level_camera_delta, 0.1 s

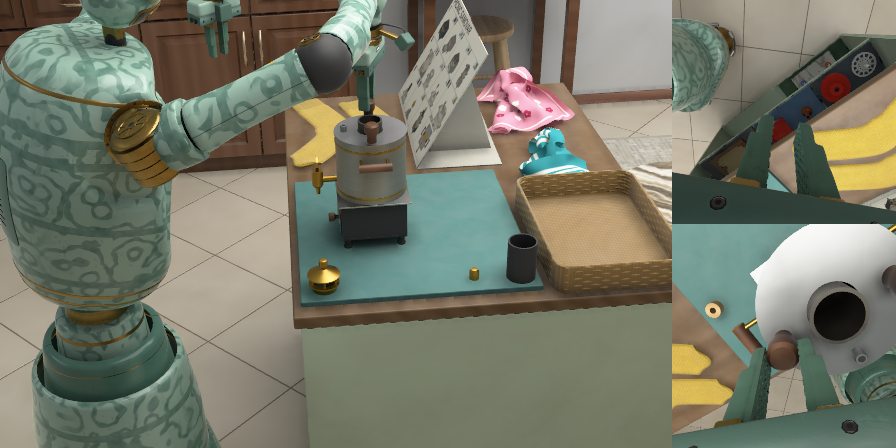R 26 753 1729, 0 100 2, -30 2 -95, 25. L -294 767 2074, -1 100 0, 74 1 68, 19. Base. Camera 1024, -2 51 86, 100 4 0

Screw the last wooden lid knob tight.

R500501501500556502475 L500500500 B500500500
